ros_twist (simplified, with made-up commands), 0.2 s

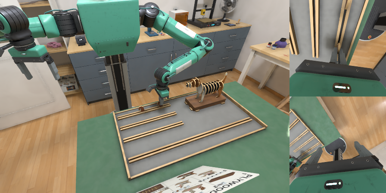R 427 -349 390, -1 0 -100, -39 -92 0, 110. L 409 198 55, 0 0 -100, -100 -1 0, 6. Base. Camera 1040 -106 687, -74 23 -64, 32 95 -3

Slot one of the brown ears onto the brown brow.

right_twist: {linear: {x: 0.000, y: 0.000, z: 0.000}, angular: {x: 0.00, y: 0.00, z: 0.00}}
right_gripper: {position: 0.110}
left_twist: {linear: {x: 0.003, y: 0.008, z: 0.105}, angular: {x: 0.00, y: 0.00, z: 0.00}}
left_gripper: {position: 0.000}
cmd_vel: {linear: {x: 0.000, y: 0.000}, angular: {z: 0.00}}
